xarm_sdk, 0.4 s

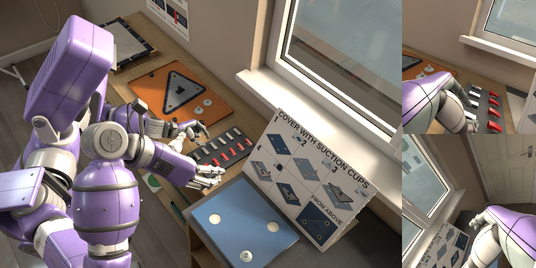R 438 -141 568, 45 67 -59, 68 -68 -25, 96, tips 15 -12 123, 21 106 124, 4 106 125, -13 107 122. L 448 284 86, 70 -30 -65, -38 -93 2, 15, tips 15 -26 124, 15 -68 125, 7 -43 74, -10 -40 66. Base. Camera 448 -602 1195, -1 64 -77, 100 0 -1
right.set_servo_cartesian([437.6, -140.8, 568.0, -156.7, -50.3, 26.7])
right.set_gripper_position(850)
right.move_thumb(14.9, -12.0, 123.1)
right.move_index(21.1, 105.6, 124.2)
right.move_middle(3.9, 106.3, 125.3)
right.move_ring(-12.5, 106.7, 121.6)
left.set_servo_cartesian([448.1, 284.4, 86.0, 178.6, -49.5, -21.1])
left.set_gripper_position(132)
left.move_thumb(15.0, -26.1, 124.1)
left.move_index(15.2, -68.4, 125.2)
left.move_middle(6.7, -43.4, 73.5)
left.move_ring(-10.1, -40.3, 65.8)
base.move(0.0, 0.0, 0.0)

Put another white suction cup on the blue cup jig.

right.set_servo_cartesian([437.7, -140.8, 567.8, -156.7, -50.3, 26.6])
left.set_servo_cartesian([418.1, 385.1, 86.0, 179.1, -47.9, -10.3])
left.set_gripper_position(131)
left.move_thumb(14.8, -26.1, 124.0)
left.move_index(14.7, -68.5, 124.9)
left.move_middle(6.6, -43.5, 73.7)
left.move_ring(-10.0, -40.3, 65.9)
base.move(0.1, -0.2, 0.0)
